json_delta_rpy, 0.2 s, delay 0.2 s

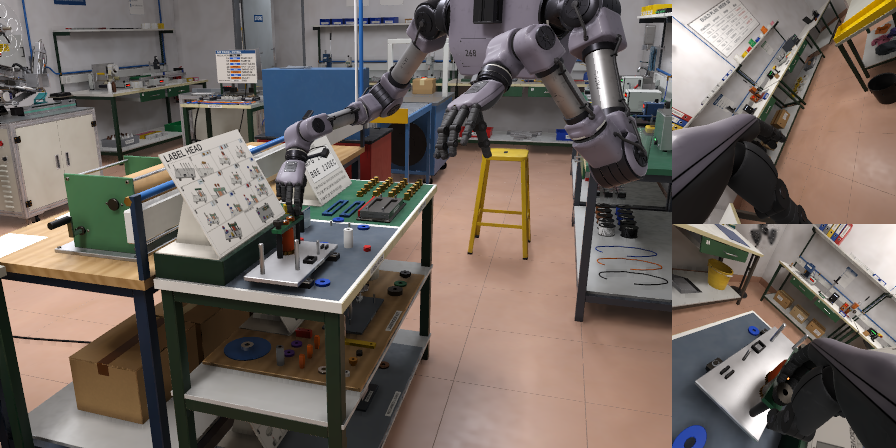R 389 -422 935, 2 1 -100, 75 66 2, 34, tips 15 22 124, 23 71 125, 5 71 125, -11 40 66, -27 37 59. L 438 230 1195, 13 16 -98, -99 11 -12, 96, tips 15 12 123, 26 -105 124, 5 -106 125, -16 -106 122, -40 -102 103. Base. Camera 1345 1000 1424, -58 -76 -30, -79 62 -2

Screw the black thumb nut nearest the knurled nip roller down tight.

{"right": {"position": {"x": 0.5, "y": -0.6, "z": 0.8}, "rotation": {"roll": -0.1, "pitch": 0.1, "yaw": 20.4}, "grip": 0.28, "thumb": {"thumb_x": 0.3, "thumb_y": 2.5, "thumb_z": 0.1}, "index": {"index_x": 0.2, "index_y": -2.0, "index_z": 0.0}, "middle": {"middle_x": 0.0, "middle_y": 0.0, "middle_z": 0.1}}}
